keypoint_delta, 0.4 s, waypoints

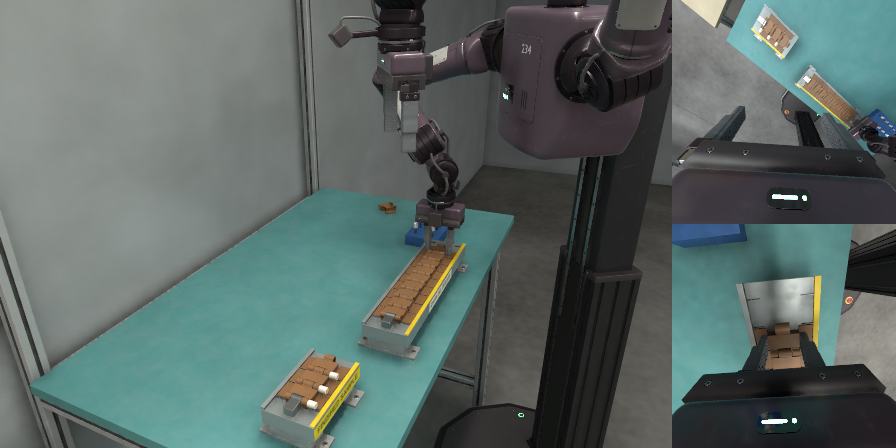R 239 607 1195, 0 100 0, 89 0 -45, 43. L 88 203 786, 0 100 0, -11 0 99, 110. Base. Camera 684, -1 41 91, 100 3 0

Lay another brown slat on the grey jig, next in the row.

R500500500490501505511501494 L500500499500500501500500501 B500500500
